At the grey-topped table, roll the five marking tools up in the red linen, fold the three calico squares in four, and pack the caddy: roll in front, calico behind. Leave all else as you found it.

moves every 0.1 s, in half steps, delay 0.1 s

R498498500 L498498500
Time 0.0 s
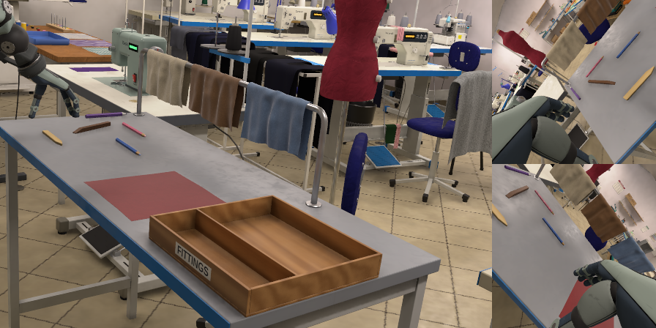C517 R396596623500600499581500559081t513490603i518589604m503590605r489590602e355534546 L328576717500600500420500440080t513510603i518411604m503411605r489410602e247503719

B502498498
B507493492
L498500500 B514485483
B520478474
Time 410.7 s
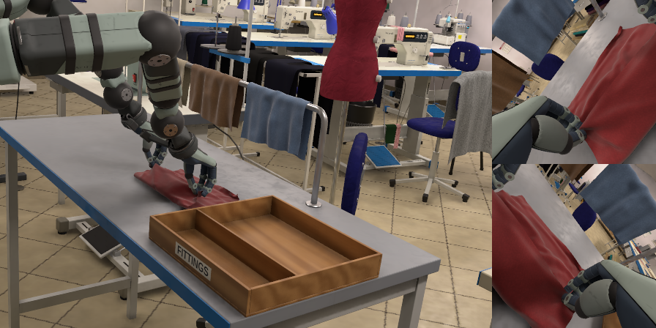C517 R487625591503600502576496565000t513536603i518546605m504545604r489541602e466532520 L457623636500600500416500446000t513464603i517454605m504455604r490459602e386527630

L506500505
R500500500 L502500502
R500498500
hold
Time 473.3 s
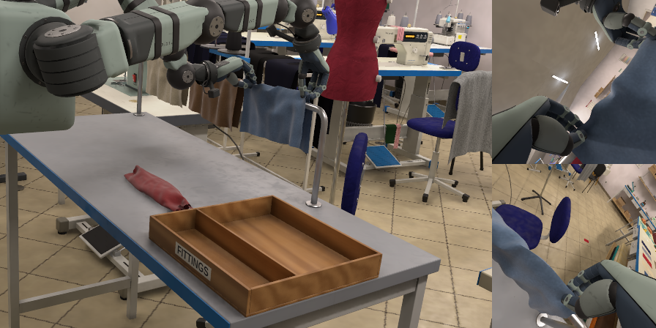C517 R546571626484598488578520559000t513536603i518546605m504547605r490542602e483527563 L513571661567557547453582467000t513465603i518453604m503451604r490451601e424509636

hold
hold
hold
hold
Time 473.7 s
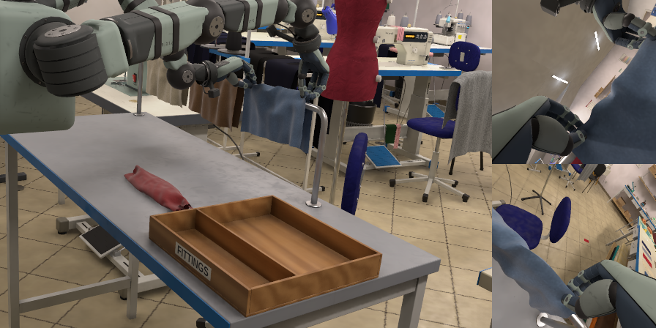C517 R546571626484598488578520559000t513536603i518546605m504547605r490542602e483527563 L513571661567557547453582467000t513465603i518453604m503451604r490451601e424509636

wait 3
R493496491502502498500t501506498i499495498r500499499 L496494496498500502500t500495499i500504499m501501500
R489492489505502494500t501507498i499494498m500498499e497454486 L494488495495500506500t500495498
R484486482507502491500 L492482495493500509500m500502499
R476478480507500489500 L491476491493500511500t500494498
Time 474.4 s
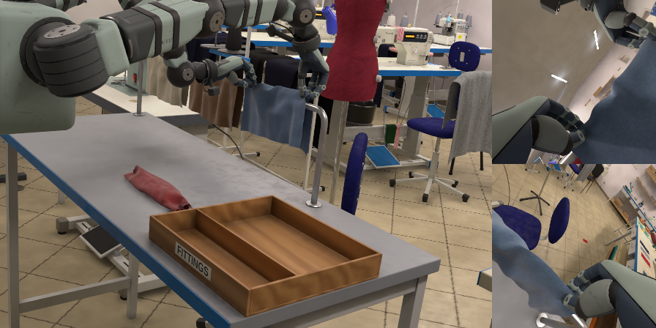C517 R545570625486599490579517559000t513536603i517546605m504547605r490541601e483516559 L513570661566560546451580465000t513464603i518453605m504451605r490451601e422507637

R470474479510498485500t501507497 L487470489491500513500i499505498
R468472477512500483500 L487466491488500517500e469474509
R468468475512500481500 L485464489488500517500
R468468475512500483500 L483462488488500517500
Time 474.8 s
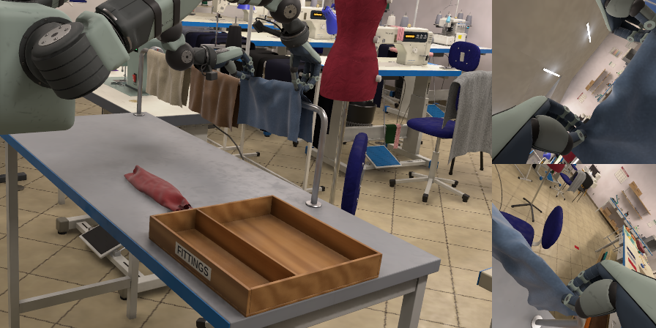C517 R540565621498600498580503560000t513536603i517546605m504546605r490541601e483500546 L510564659558570541443571459000t513464603i517453605m503452604r490451601e415500638

R470468477512500483500 L481462488490500515500
R470468477514500483500i500494498 L479462486490500515500
R470468477514500483500 L479462486491500513500
R472468477511500485500 L479462486493500511500
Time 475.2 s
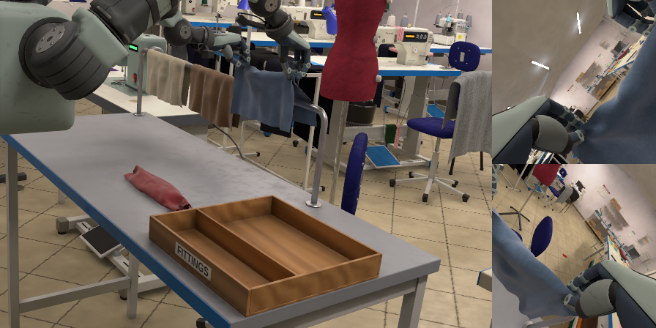C517 R534558617511599508579487559000t513536603i517546605m504546605r490541601e481491535 L506557656550579535435561454000t513464603i517453605m503452604r490451601e408493637

R472470477511500485500 L479464486493500513500
R472476477512500483500 L477470486491498513500
R470488477510500485500 L475482484491498513500
R470500477509500489500 L474496481493500511500
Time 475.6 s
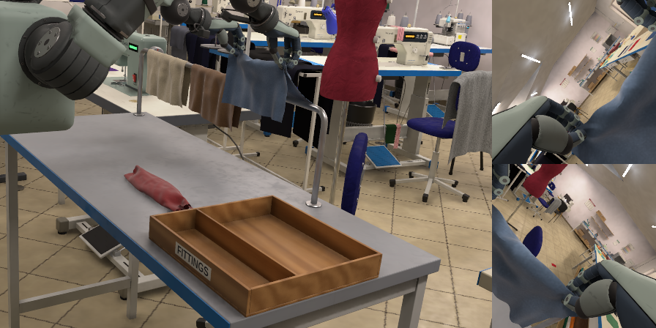C517 R529552612522596517577472558000t513536603i517546605m504546605r490541601e479486527 L501550653542586530430552450000t513464603i517453605m503452604r490451601e403488634

R472516479507500491500 L475514484493500509500
R478530482505500492500 L477528486493500507500
R483540486503500494500 L483536488495500508500
R485544489502500496500 L487540491495500506500
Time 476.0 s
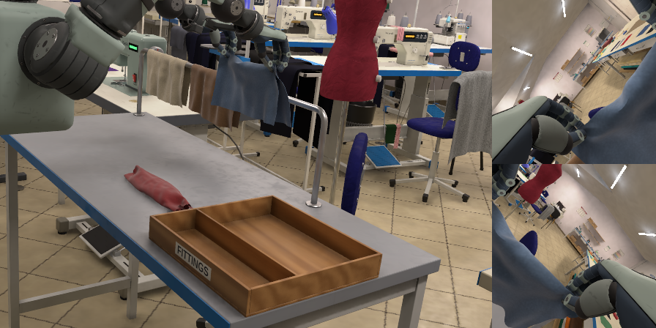C517 R523556608529593521575464556000t513536603i517546605m504546605r490541601e479485525 L496554650536590525427544448000t513464603i517453605m503452604r490451601e402488635

R489544491 L491542493497500506500
R492544495 L492544495498500504500
R496544498 L496544498498500504500
R498544498 L498542498
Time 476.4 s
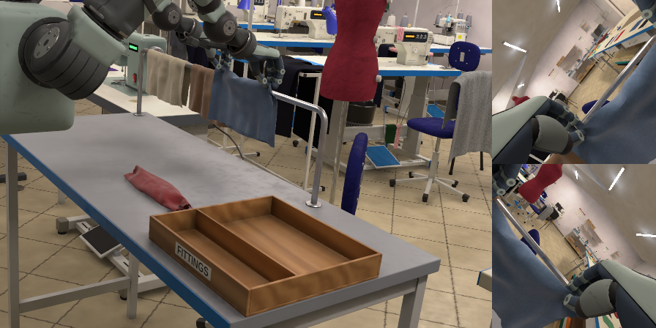C517 R522566607530593522574463556000t513536603i517546605m504546605r490541601e481488528 L495564649533592523426540447000t513464603i517453605m503452604r490451601e406491636

R500544500500500502500 L498544498498500502500e521526516
R498542500 L498544498498500502500
R498544500 L498542500498500502500
R498544498498500500500 L498542500498500502500
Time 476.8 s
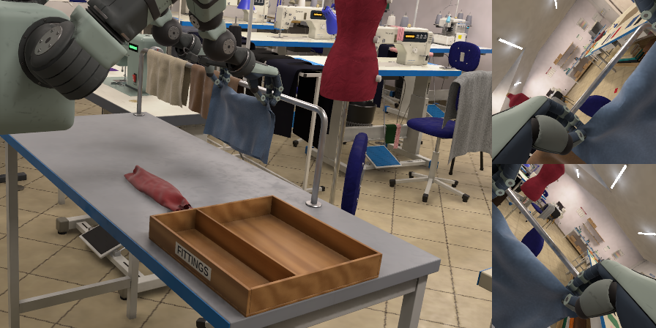C517 R522576607529593522574464556000t513536603i517546605m504546605r490541601e484493533 L495574649531592522425538446000t513464603i517453605m503452604r490451601e410496638

R498544498 L498544498498500504500
R498542500e520530518 L498544498
R500538500500502502500 L498538498498500502500
R500534498 L498534498
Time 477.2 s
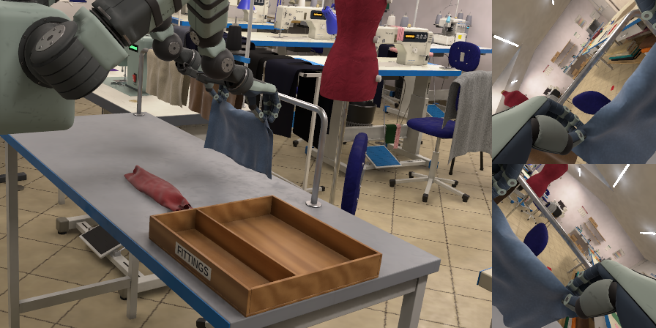C517 R522585607528594521575465556000t513536603i517546605m504546605r490541601e487498537 L495583649529593521424536446000t513464603i517453605m503452604r490451601e414501639

R498528498 L496528498500500502500
R496522498 L496522500500500502500
R498516498 L498516500
R498512498 L498510500
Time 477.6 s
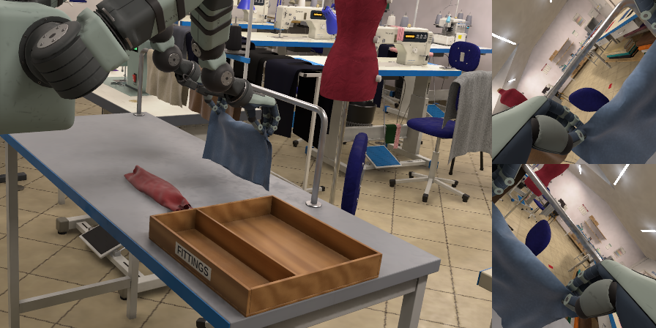C517 R522591607528594521575465556000t513536603i517546605m504546605r490541601e489501539 L495589649528594520424534445000t513464603i517453605m503452604r490451601e416503640

L498504498
R498500500
hold
hold
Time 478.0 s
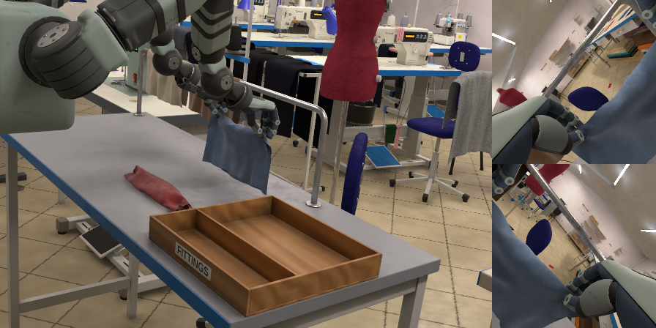C517 R522593607528594521575465556000t513536603i517546605m504546605r490541601e489502539 L495590649528594520424534445000t513464603i517453605m503452604r490451601e417504640

hold
hold
R500498500
R502498502
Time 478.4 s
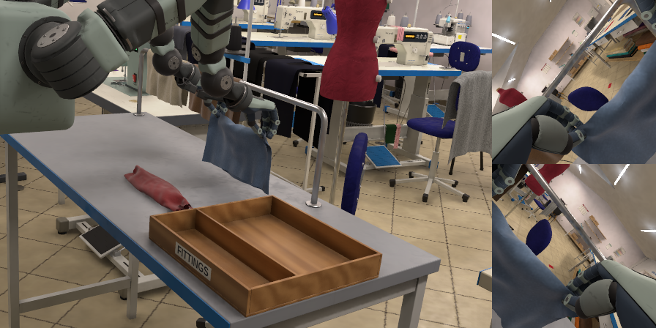C517 R522593607528594521575465556000t513536603i517546605m504546605r490541601e489502539 L495590649528594520424534445000t513464603i517453605m503452604r490451601e417504640

hold
hold
hold
hold
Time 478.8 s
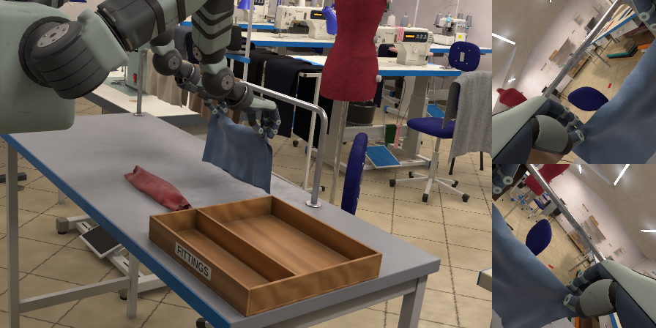C517 R522593608528594521575465556000t513536603i517546605m504546605r490541601e489502539 L495590649528594520424534445000t513464603i517453605m503452604r490451601e417504640

hold
hold
hold
hold
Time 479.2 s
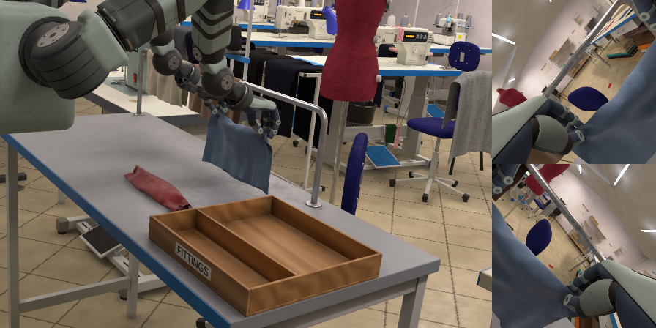C517 R522593608528594521575465556000t513536603i517546605m504546605r490541601e489502539 L495590649528594520424534445000t513464603i517453605m503452604r490451601e417504640

hold
hold
R498502498 L498502500
R498508498500498500500 L498508500
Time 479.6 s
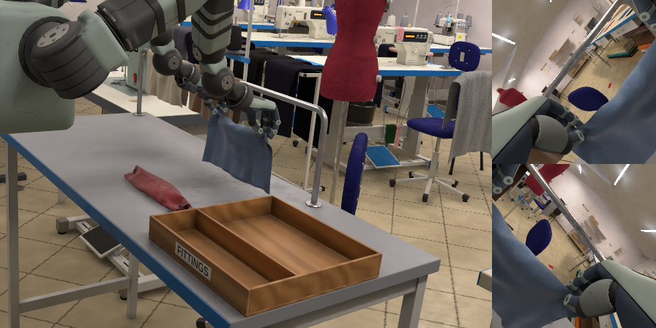C517 R522593608528594521575465556000t513536603i517546605m504546605r490541601e489502539 L495590649528594520424534445000t513464603i517453605m503452604r490451601e417504640

R498514498 L498514500
R498518498 L498520500500502500500
R494522495498500500500 L494524497
R489526491 L486526495
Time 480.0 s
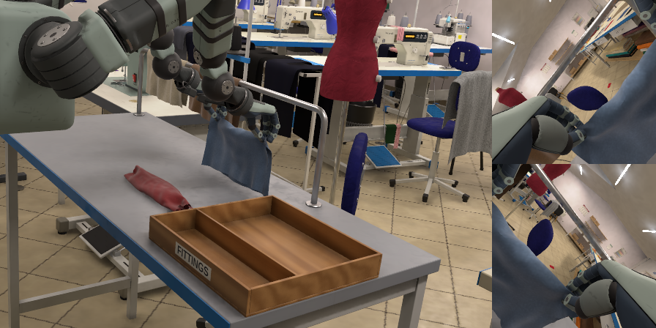C517 R522596607527594521575466557000t513536603i517546605m504546605r490541601e490504541 L495594649528594520423534446000t513464603i517453605m503452604r490451601e418507641

R483524486 L481524488
R481522484 L479520486
R479520484 L479518484
R479520484 L477520484
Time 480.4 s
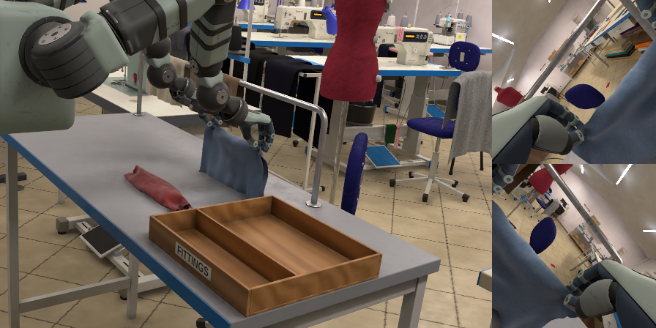C517 R519602605527594520575466557000t513536603i517546605m504546605r490541601e491507543 L491599647528594520423534446000t513464603i517453605m503452604r490451601e420509641

R479520484500500502500 L477520484
R479520484 L479518486498500502500
R479522484498500502500 L479520486498500504500
R479522486498500504500 L479522486498500504500
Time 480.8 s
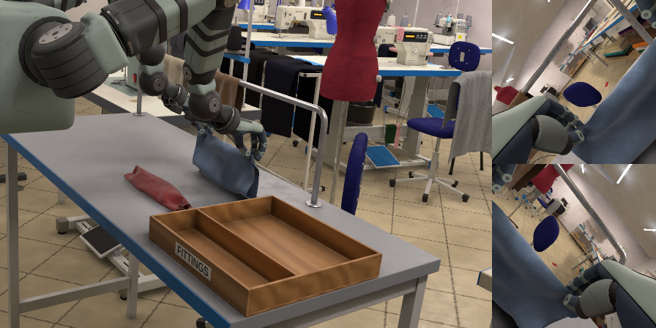C517 R515606601526594520575467557000t513536603i517546605m504546605r490541601e491509544 L487604644527594519423533446000t513464603i517453605m503452604r490451601e421511641

R479522486498500504500 L479522484
R481520486498500502500 L479520484498500502500e505518507
R481520486498500502500 L479520486498500504500
R479522484498500504500 L479522486498500504500
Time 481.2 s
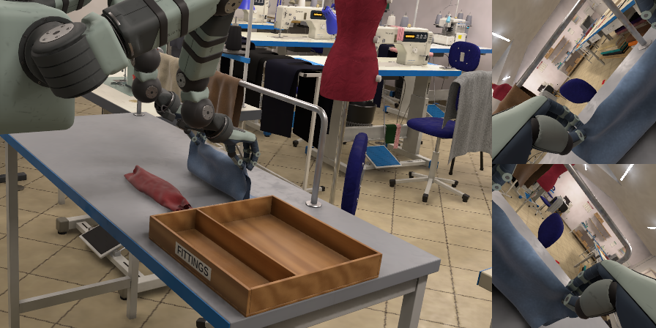C517 R511611599524595518576470558000t513536603i517546605m504546605r490541601e491512546 L483609641525595517422530445000t513464603i517453605m503452604r490451601e422514642

R479522484498500504500 L479522486498500504500
R481522486498500502500 L479522486
R481522486498500504500 L481520484498500504500
R479522486496500504500 L481522484496500504500
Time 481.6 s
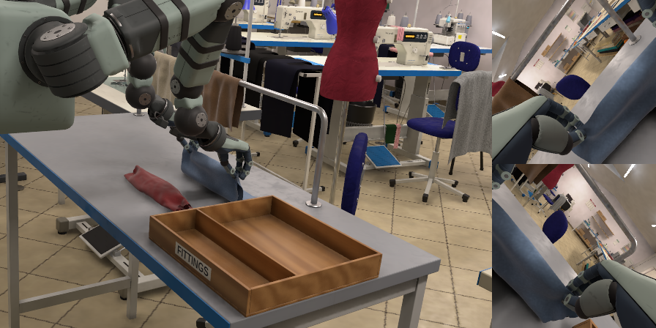C517 R507616596522596517576473558000t513536603i517546605m504546605r490541601e492515548 L478614638523596516421528445000t513464603i517453605m503452604r490451601e424517641

R479522486496500504500e506520505 L481520486497500506500
R479522486495500506500 L479520486497500506500
R481522484497500506500 L479522484495500506500
R481522486497500506500 L481522484495500506500
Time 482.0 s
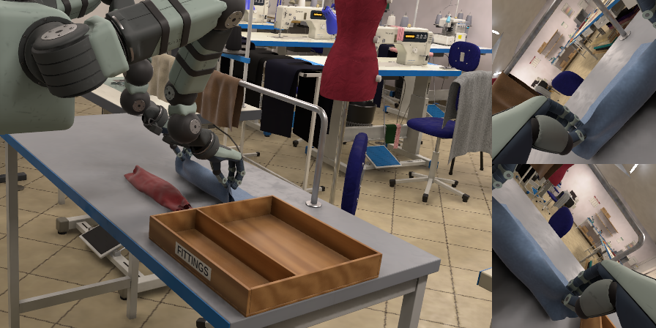C517 R503621593518597514577478559000t513536603i517546605m504546605r490541601e493519549 L474619635519597513420523444000t513464603i517453605m503452604r490451601e426520641

R481522486495500506500 L481520486495500506500
R481522486495500506500 L481522486495500506500
R483520488495500506500 L483520488497500506500
R485518490 L485518489498500504500
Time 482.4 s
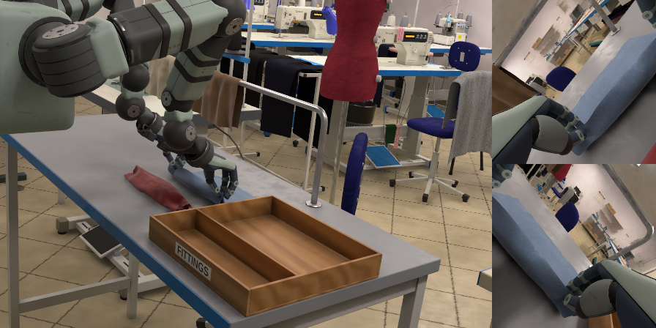C517 R499626590514598511578482560000t513536603i517546605m504546605r490541601e493522550 L471624632515598510419518444000t513464603i517453605m503452604r490451601e427523641

R489514491498500504500 L487514491498500504500
R491512493498500504500 L491512493498500504500
R492510495498500502500 L493510493
R492506497498500502500 L494506495498500502500
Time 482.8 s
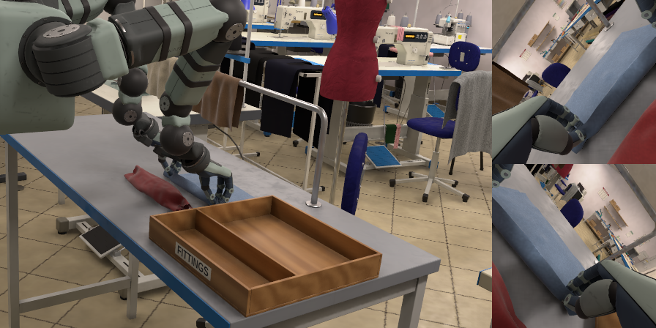C517 R497630588511599509579486560000t513536603i517546605m504546605r490541601e493524551 L469627631512599508419514443000t513464603i517453605m503452604r490451601e428525641

R494502497 L496502498
hold
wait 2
Rt501507498i500495498r500501500 L498498498
R496500498498500502500t501502500i500498499m499500500r500504501 L498498498500500502500
